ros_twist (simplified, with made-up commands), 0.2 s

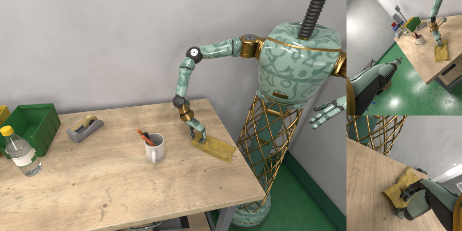R 335 -258 832, 1 0 -100, 0 100 0, 27, tips 12 19 105, 18 58 105, 3 59 105. L 331 162 1119, 0 0 -100, -77 64 0, 25, tips 47 -87 63, 22 -121 81, 3 -128 85. Camera 963 15 1495, -66 -43 -62, -55 84 1

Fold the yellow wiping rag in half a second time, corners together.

right_twist: {linear: {x: 0.003, y: 0.000, z: 0.000}, angular: {x: 0.00, y: 0.00, z: 0.00}}
right_gripper: {position: 0.022}
right_thumb: {thumb_x: 0.000, thumb_y: 0.023, thumb_z: 0.000}
right_index: {index_x: -0.001, index_y: -0.017, index_z: 0.002}
right_middle: {middle_x: 0.000, middle_y: -0.018, middle_z: 0.003}
left_twist: {linear: {x: 0.002, y: 0.000, z: -0.001}, angular: {x: 0.00, y: 0.00, z: 0.00}}
left_gripper: {position: 0.025}
left_thumb: {thumb_x: 0.000, thumb_y: 0.000, thumb_z: 0.000}
left_index: {index_x: 0.000, index_y: 0.000, index_z: 0.000}
left_middle: {middle_x: 0.000, middle_y: 0.000, middle_z: 0.000}
